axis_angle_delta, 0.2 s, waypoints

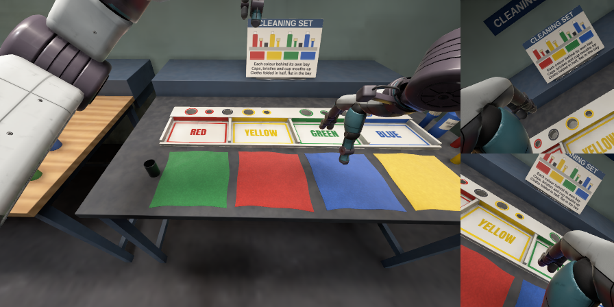R 594 -295 196, -1 1 -100, 100 -8 -1, 119, tips 21 -14 152, 30 130 154, 6 130 155. L 763 -55 452, 0 0 -100, -100 0 0, 119, tips 22 14 152, 30 -130 154, 6 -130 154. Base. Head 0 46. Camera 241 0 501, 70 0 -72, 0 -100 0

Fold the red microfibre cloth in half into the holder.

right position: 0.0 0.7 -0.8; rotation: -0.60 -0.60 0.53 0.8; thumb: 0.0 0.0 0.0
left position: 0.0 0.0 0.0
base: 0.0 0.0 0.0
head: 0.1 0.0
